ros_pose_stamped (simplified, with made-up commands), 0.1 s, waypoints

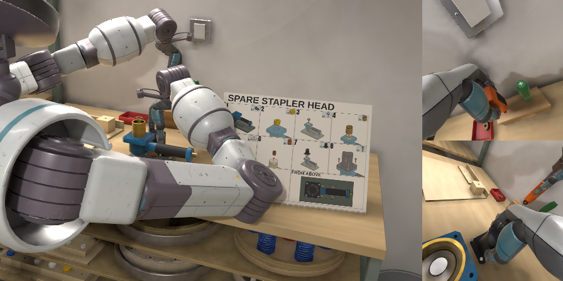R 786 78 62, -1 0 -100, 70 72 -1, 49, tips 21 23 153, 34 92 155, 9 92 155. L 1052 201 189, 0 0 -100, -92 -38 0, 42, tips 22 -26 153, 33 -88 155, 9 -89 155. Base. Camera -325 -712 594, 82 44 -37, 49 -87 6
right_pose: {position: {x: 0.7859, y: 0.0776, z: 0.0621}, orientation: {x: -0.376, y: -0.927, z: 0.003, w: 0.003}}
right_gripper: {position: 0.0486}
right_thumb: {thumb_x: 0.0214, thumb_y: 0.0229, thumb_z: 0.1533}
right_index: {index_x: 0.0336, index_y: 0.0920, index_z: 0.1546}
right_middle: {middle_x: 0.0089, middle_y: 0.0918, middle_z: 0.1545}
left_pose: {position: {x: 1.0516, y: 0.2013, z: 0.1887}, orientation: {x: 0.831, y: -0.557, z: -0.001, w: 0.001}}
left_gripper: {position: 0.0421}
left_thumb: {thumb_x: 0.0217, thumb_y: -0.0262, thumb_z: 0.1532}
left_index: {index_x: 0.0334, index_y: -0.0882, index_z: 0.1546}
left_middle: {middle_x: 0.0090, middle_y: -0.0892, middle_z: 0.1549}
base: {forward: 0.0000, left: 0.0000, turn_left: 0.000}

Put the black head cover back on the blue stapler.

right_pose: {position: {x: 0.7858, y: 0.0775, z: 0.0621}, orientation: {x: -0.380, y: -0.925, z: 0.003, w: 0.003}}
right_gripper: {position: 0.0440}
right_thumb: {thumb_x: 0.0214, thumb_y: 0.0219, thumb_z: 0.1533}
right_index: {index_x: 0.0336, index_y: 0.0870, index_z: 0.1546}
right_middle: {middle_x: 0.0089, middle_y: 0.0868, middle_z: 0.1546}
left_pose: {position: {x: 1.0514, y: 0.2011, z: 0.1888}, orientation: {x: 0.828, y: -0.560, z: 0.000, w: 0.002}}
left_gripper: {position: 0.0370}
left_thumb: {thumb_x: 0.0217, thumb_y: -0.0302, thumb_z: 0.1532}
left_index: {index_x: 0.0334, index_y: -0.0832, index_z: 0.1546}
left_middle: {middle_x: 0.0090, middle_y: -0.0902, middle_z: 0.1549}
base: {forward: 0.0000, left: -0.0004, turn_left: 0.000}
